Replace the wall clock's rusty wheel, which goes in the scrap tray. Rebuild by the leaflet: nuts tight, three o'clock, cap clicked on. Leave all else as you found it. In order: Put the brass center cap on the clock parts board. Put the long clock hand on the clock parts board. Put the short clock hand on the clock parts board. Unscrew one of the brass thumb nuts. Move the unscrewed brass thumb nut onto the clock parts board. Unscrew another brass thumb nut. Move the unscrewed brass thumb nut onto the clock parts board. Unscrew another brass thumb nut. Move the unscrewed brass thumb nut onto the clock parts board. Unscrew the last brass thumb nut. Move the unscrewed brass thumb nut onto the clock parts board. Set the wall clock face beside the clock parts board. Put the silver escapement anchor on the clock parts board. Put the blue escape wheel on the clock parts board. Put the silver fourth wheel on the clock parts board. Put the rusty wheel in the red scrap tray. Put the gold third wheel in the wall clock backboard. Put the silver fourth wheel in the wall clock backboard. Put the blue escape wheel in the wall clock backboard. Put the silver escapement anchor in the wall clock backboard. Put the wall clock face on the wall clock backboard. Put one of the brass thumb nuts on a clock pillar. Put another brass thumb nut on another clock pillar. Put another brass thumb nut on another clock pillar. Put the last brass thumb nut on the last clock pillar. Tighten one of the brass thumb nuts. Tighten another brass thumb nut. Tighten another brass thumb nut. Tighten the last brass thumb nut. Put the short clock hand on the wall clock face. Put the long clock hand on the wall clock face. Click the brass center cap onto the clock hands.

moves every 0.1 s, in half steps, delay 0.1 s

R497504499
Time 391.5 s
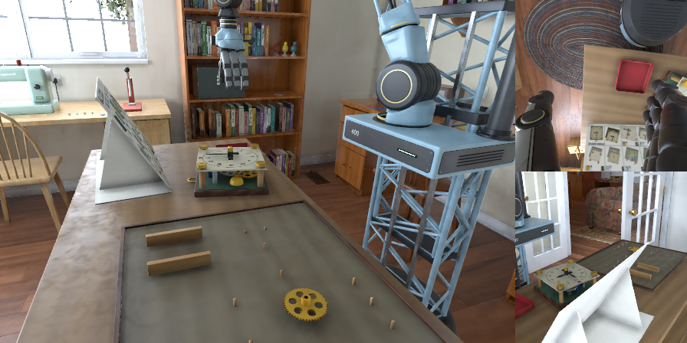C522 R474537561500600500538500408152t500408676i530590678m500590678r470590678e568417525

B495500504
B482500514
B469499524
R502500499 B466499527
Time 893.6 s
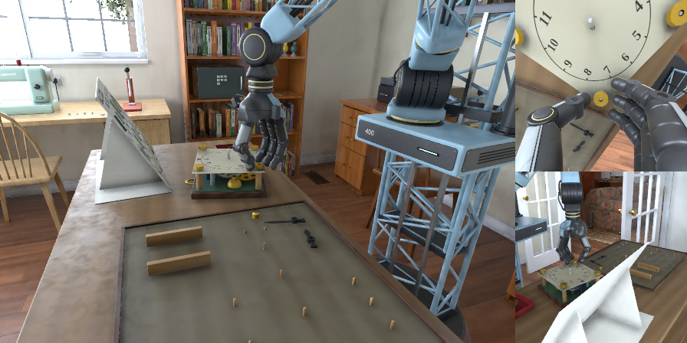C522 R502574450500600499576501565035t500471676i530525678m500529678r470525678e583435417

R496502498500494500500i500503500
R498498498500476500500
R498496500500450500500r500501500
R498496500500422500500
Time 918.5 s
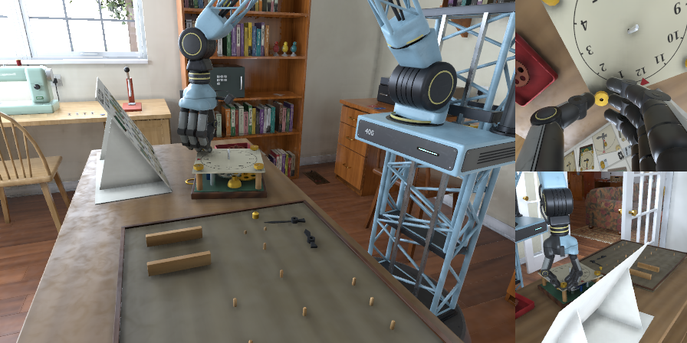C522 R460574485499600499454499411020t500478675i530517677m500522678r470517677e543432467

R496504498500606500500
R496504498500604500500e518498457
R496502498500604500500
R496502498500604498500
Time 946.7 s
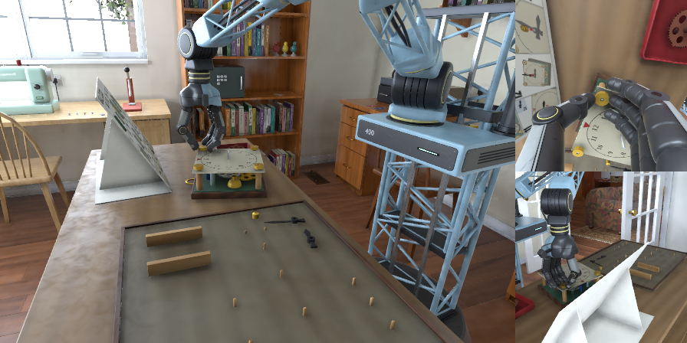C522 R459574485499600499592501539021t500479676i530516678m500523679r470517678e540465417

Rt500498500m500501500
Rt500496500i500504500m500503500r500504500
Rt500492500i500509500m500507500r500509500
R498504500i500510500m500509500r500510500
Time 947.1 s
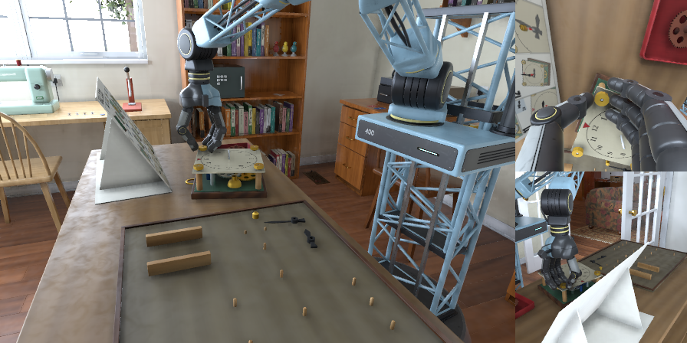C522 R459574485499600499592501539027t500474676i530521678m500526678r470521678e540466417

Rm500509500
hold
Rm500504500
Rm500502500
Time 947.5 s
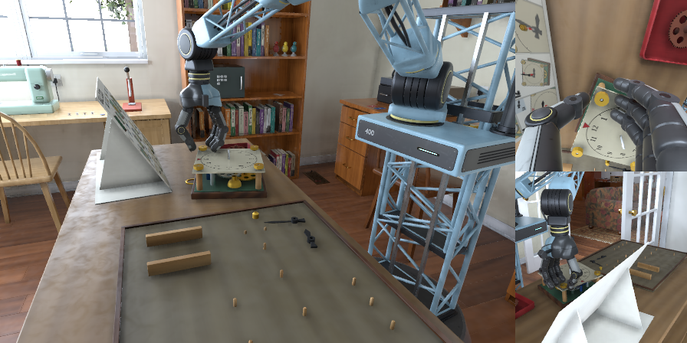C522 R459574485499600499592501539040t500469676i530528678m500533678r470528678e540465417

Rm500501500
Rm500499500
hold
Rm500498500
hold
R498494500m500498500e516484497
R498476500m500498500
R505458488m500498500
R518448471m500497500
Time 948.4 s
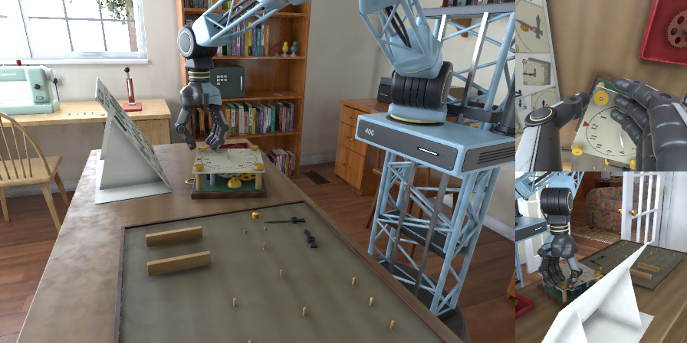C522 R460572485499600499592501539039t500469676i530528678m500532678r470529678e540465416

R535458448
R548480431e586462461
R548498433
R535504448
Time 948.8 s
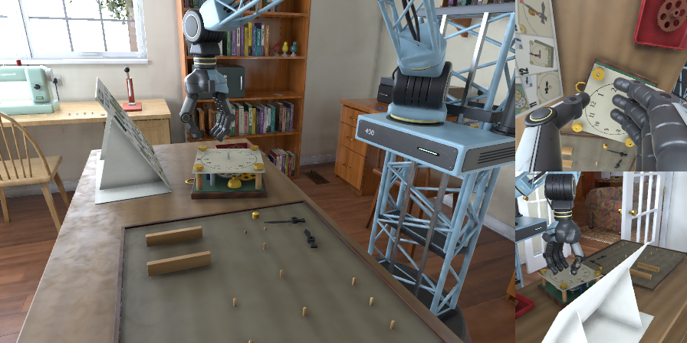C522 R466563477499600499592501539036t500469676i530528678m500529678r470529678e551459411

R518504471
R505504488500500498500
hold
hold
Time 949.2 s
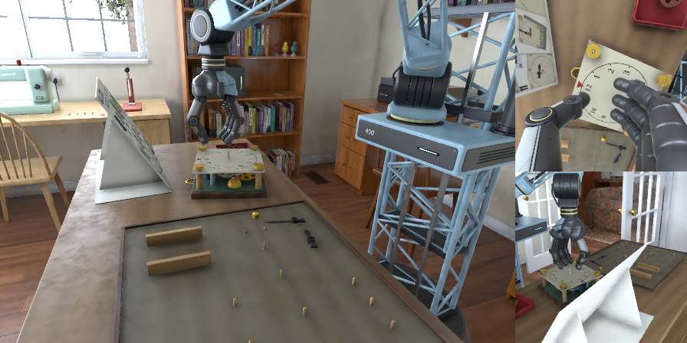C522 R471564469499600499592501539036t500469676i530528678m500529678r470529678e558458407

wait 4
R496502498
hold
hold
hold
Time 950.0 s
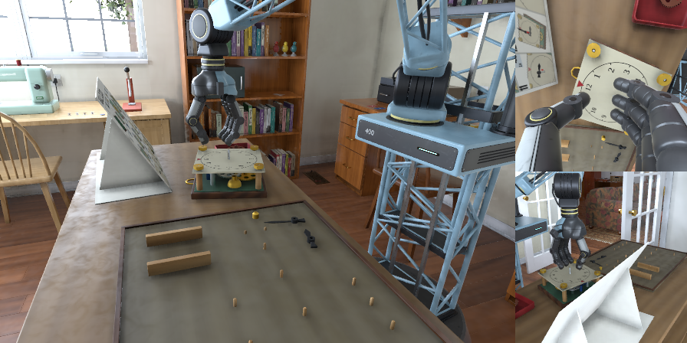C522 R471563469500600499592501539036t500469676i530528678m500529678r470529678e558458407

Rt500497501i500505502m500503501r500505502
Rt500482506i500523505m500518505r500521504
Rt500460506i500554501m500539505r500558500
Rt500446500i500580484m500553500r500574489
Rt500456496i500572476m500545495r500567480
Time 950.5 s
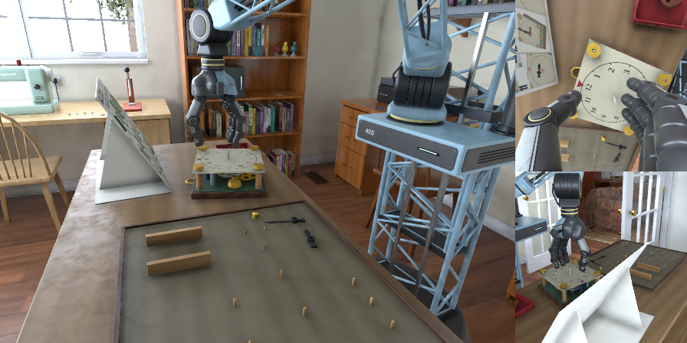C522 R471563469500600499592501539084t500447682i530563683m500554684r470565683e558458407

Rr500544478
Rt500484495i500519487m500511497r500521486
Ri500507494r500511491
Rt500495498i500503497
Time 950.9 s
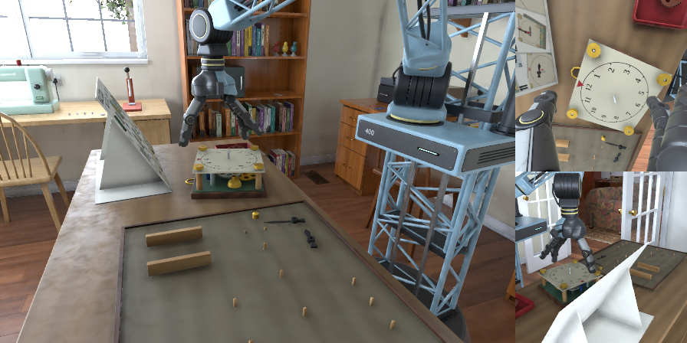C522 R471563469500600499592501539152t500409677i530623659m500591678r470621661e558458407

R500494498500494500500t500501499m500496500
R502480492500484500500t500507500m500492500
R511472483500460500500t500509500m500490500
R522480467502430500500t500510500m500490500
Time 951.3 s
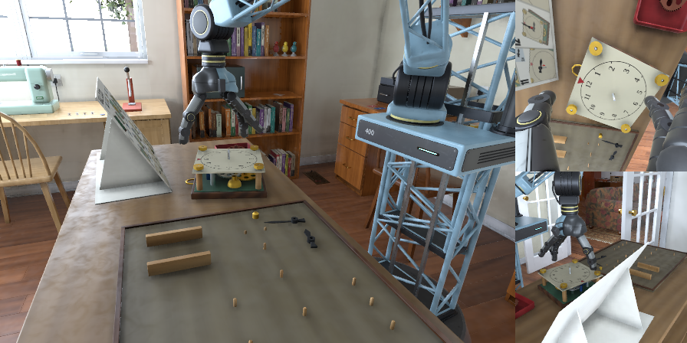C522 R472561468500600499589501546148t500412676i530624657m500584679r470621660e559457408

R528492458500408500500t500510500m500490500e571428528
R531500452500398500500t500508499m500489499
R531502454500398500500t500507499m500490499
R533502454502396500500t500506500m500490500
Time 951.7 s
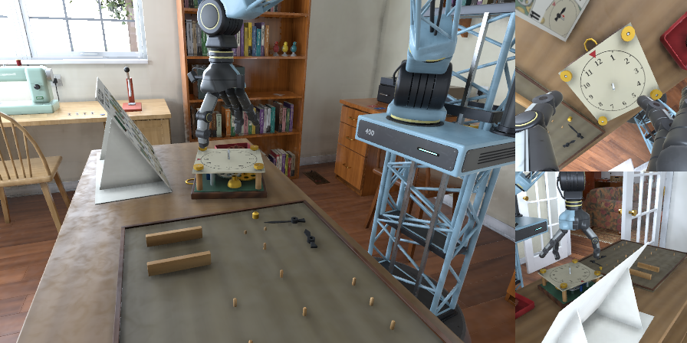C522 R478559460499600499543501590124t500424676i530625657m500571678r470621660e569446412

R533502454502398500500t500507500m500490500e563430552
R531502452500398498500t500508500m500489500e559434555
R531502452500398498500t500509500m500488500e555436561
R533502454500396500500t500509500m500488500e552436567
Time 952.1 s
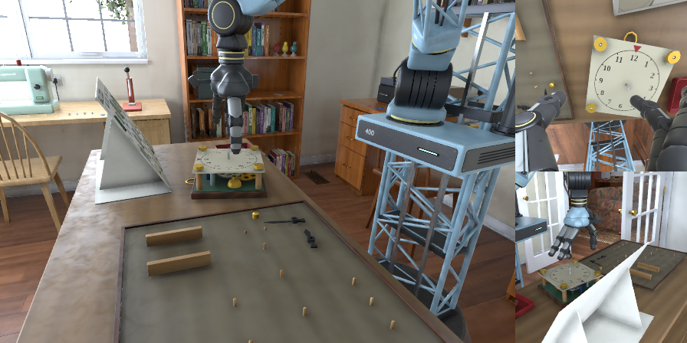C522 R485559451500600499473500596104t500431676i530625657m500559678r470621660e577435421

R533502454500396500500t500509500m500488498e550438567
R531502452500398500500t500509500m500488493e546444569
R531504454500398500500t500509500m500489488e542450568
R533504454500398498500t500509500m500489485
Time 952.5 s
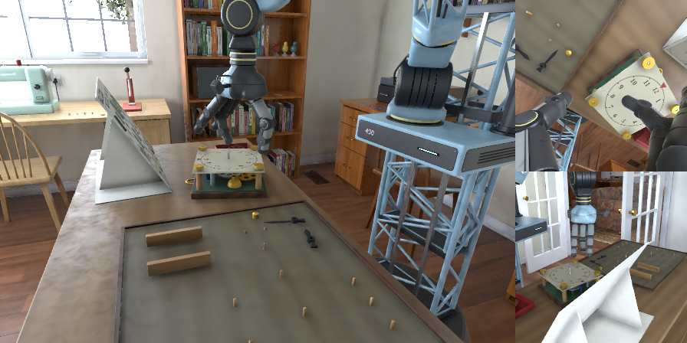C522 R492559441500600500415500553079t500440676i530625657m500543674r470621660e583426431

R533502452500398498500t500509500m500490489
R531502452500398500500t500509497m500490494
R531502454500396500500t500510492m500490498
R531502454500396500500t500511487m500494499e531468556
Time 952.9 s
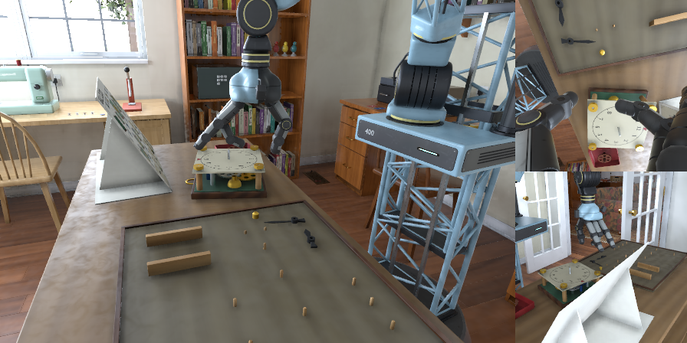C522 R500559432500600500401500483056t500451675i530625657m500530661r470621660e586421440

R531502452500398498500t500511484m500494499e529472550
R533502452500398498500t500511488e527474548
R531502454500398500500t500509493m500497500e525474549
R531502454498398500500t500507498e525476546
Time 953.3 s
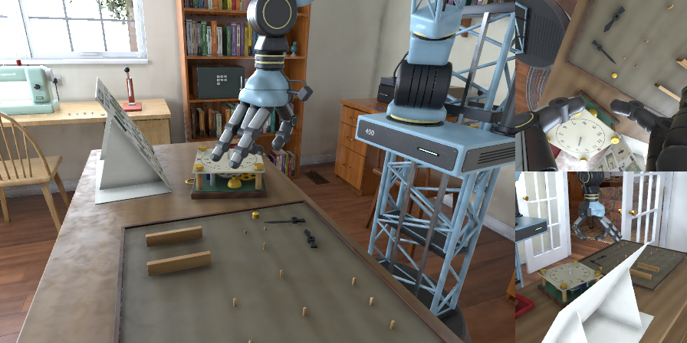C522 R507558423500600500438500422035t500465658i530625657m500524660r470621660e588418446

R531502454500398500500t500506500
R533504454500396498500t500505501
R533504452500396498500t500502501m500499500
R531504452500398500500t500503499i500497503m500496498r500502498
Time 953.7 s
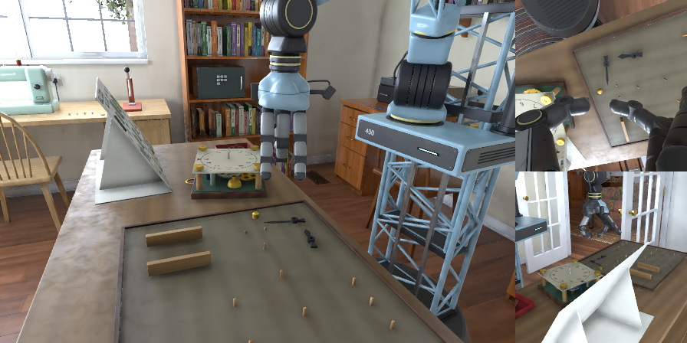C522 R514558413500600500506500400027t500472658i530625657m500523660r470621660e588416449

R531508454500398500500t500502500i500501500m500500499r500503497
R531514454500398500500t500501500i500499500m500499500
R531522454500398498500t500502499i500499501m500497499r500502498e513492515
R533530452500398498500t500502500i500501499m500501501r500505496e510496507
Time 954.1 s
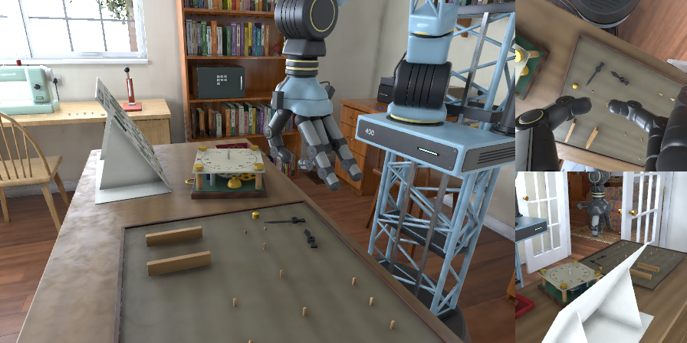C522 R520560404499600500571501429024t500474658i530623659m500521659r470621661e587415451

R533546452500398498500i500504496e500500498
R531564454498400500500t500501501i500503497m500503501e488506491
R524580463498418500500i500503497r500501498e481512481
R518592473498444500500i500504496e476520473
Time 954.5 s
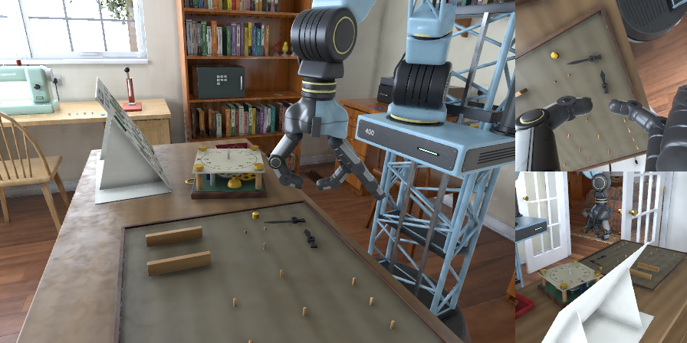C522 R528572394500600500600500498023t500475658i530622660m500522660r470625657e582419445

R509586486500470500500
R502568494498488500500
R498540498498496500500r500500501
R498518500
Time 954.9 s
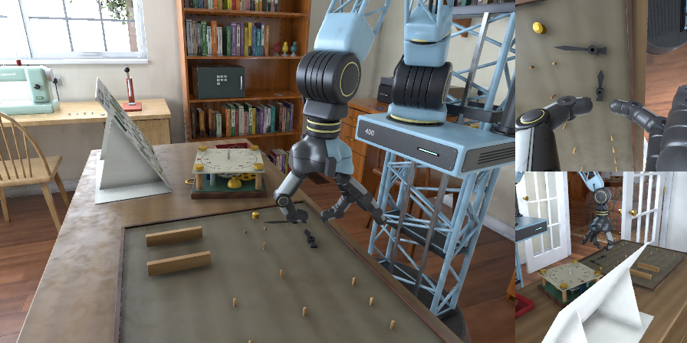C522 R529585392500600500599500512024t500475658i530622659m500522660r470624657e576424439

Rr500500501
hold
hold
hold
Rr500501499
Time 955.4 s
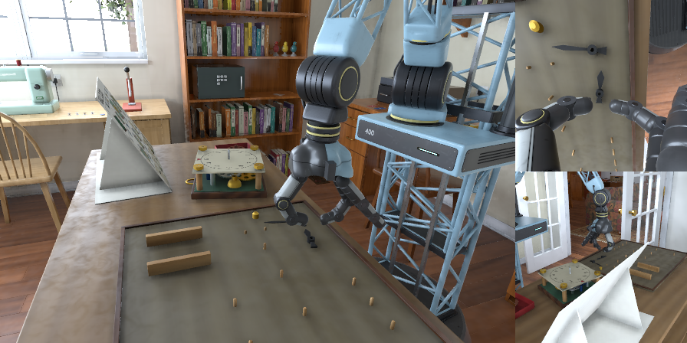C522 R529586392500600499599500513024t500475658i530622659m500522660r470624658e575425438

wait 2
R498516498
R496528498r500502498
R496536498
R496532498
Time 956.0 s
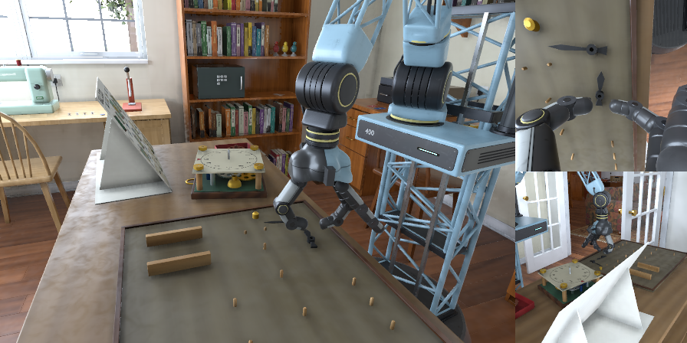C522 R529589392500600500599500512024t500475658i530622659m500522660r470623658e573426437

R498530500
R498528500
R498518500
hold
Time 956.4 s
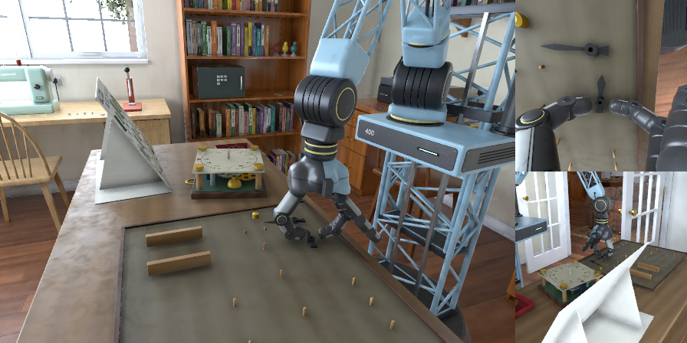C522 R529594392500600500599500512024t500475658i530622659m500522660r470623659e570429434

hold
Rt500502500i500503497m500498500r500502498
Rt500505500m500495500
hold
Rt500504500m500495500
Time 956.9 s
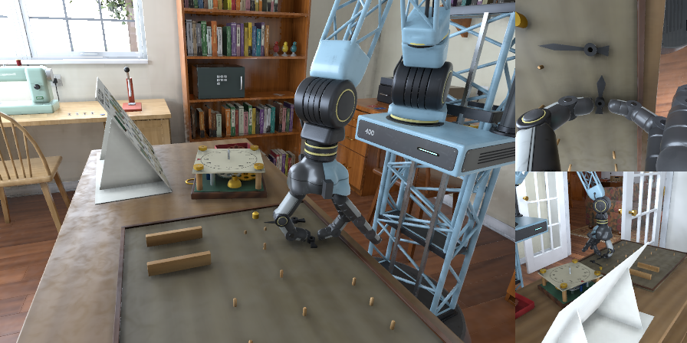C522 R529594392500600499599500512019t500478658i530621660m500520660r470622659e570430434

Rt500503500m500495500
Rt500503500m500495500
Rt500504500m500495500
Rt500504500m500495500
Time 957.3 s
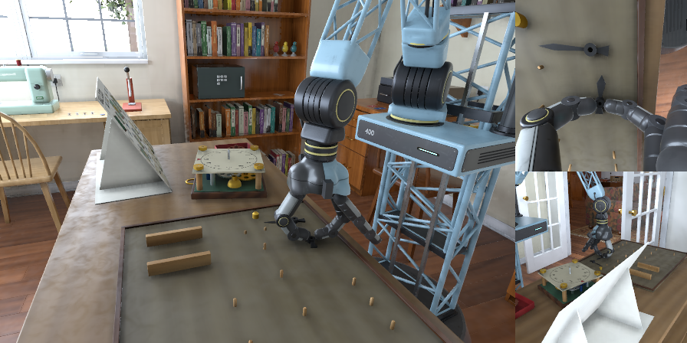C522 R529594392500600499599500512009t500481658i530621660m500514660r470622660e570430434

Rt500500499m500499500
Rt500501498i500502498m500497498r500501499
Ri500499500r500499501
Rt500503498i500498502m500496498r500497502
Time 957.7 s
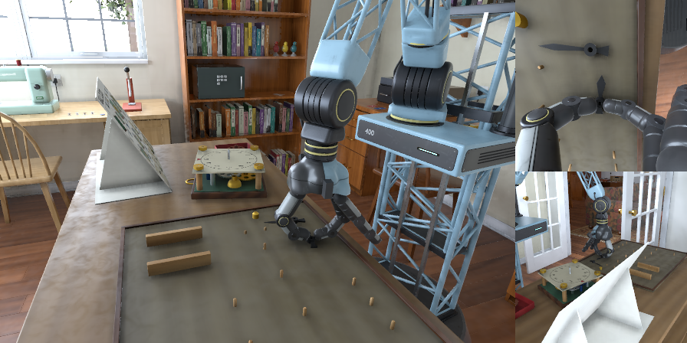C522 R529594392500600499599500512008t500481658i530620661m500513660r470621660e570430434

Rt500503499i500499501r500497502
hold
R498502498i500500499r500494504
R498494498i500499501r500493505
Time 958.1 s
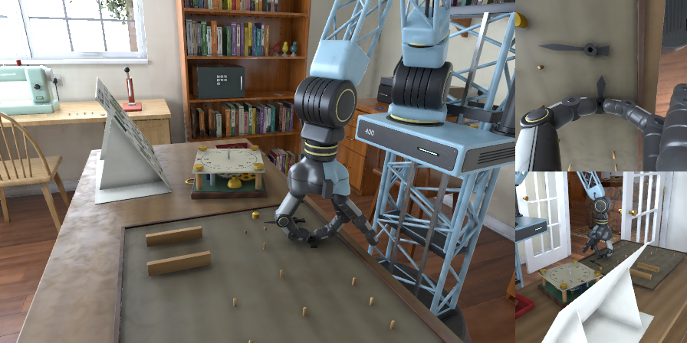C522 R529594392500600499599500512008t500482658i530618663m500513660r470618663e570430434

R498484498
R498478500i500496503
R498480500i500499501r500498501
R498488500
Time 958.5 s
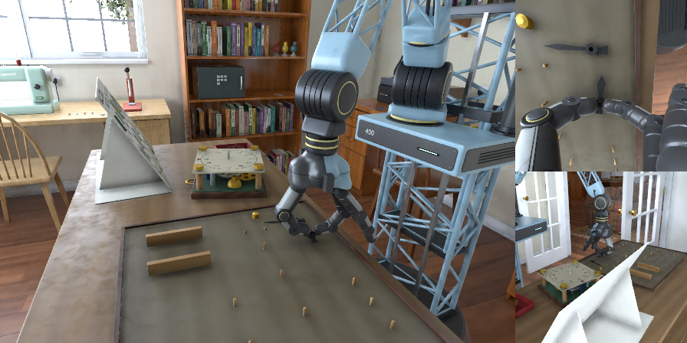C522 R529591392500600499599501512008t500482658i530614666m500513660r470611667e571428435

hold
hold
hold
R498486500e533478516
R496464502
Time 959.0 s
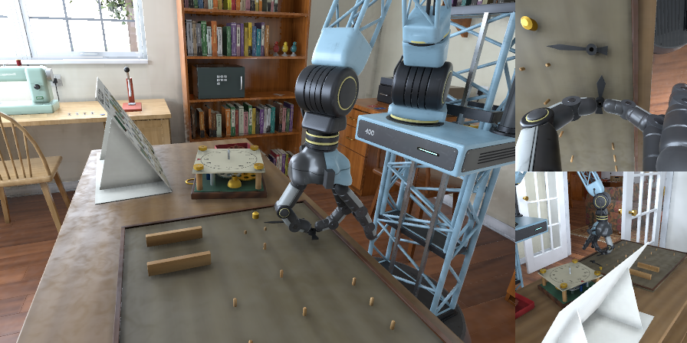C522 R529589392500600499599500512008t500482658i530616664m500513660r470610668e572427436

R492434508
R485418519
R472414538
R463422556502500500500
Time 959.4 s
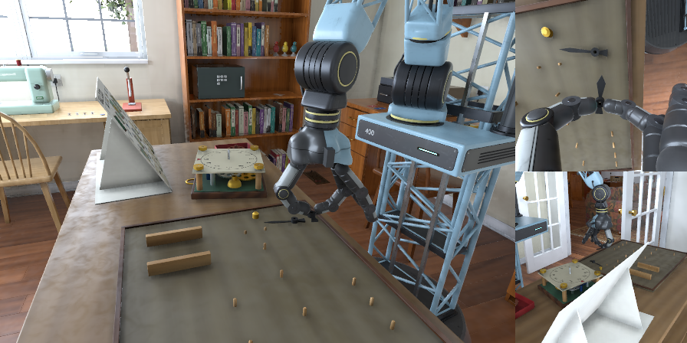C522 R528578394499600499599501513008t500482658i530616664m500513660r470610668e578421443

R450442575502502500500
R443462585502502500500
R439484593e517480551
R437496595
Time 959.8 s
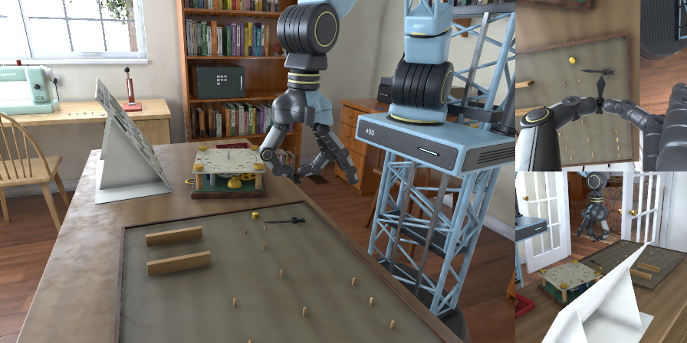C522 R519564408499600499599501512008t500482658i530616664m500513660r470610668e581416456

R439502595502502502500
R437504595
R439504595
R437504595
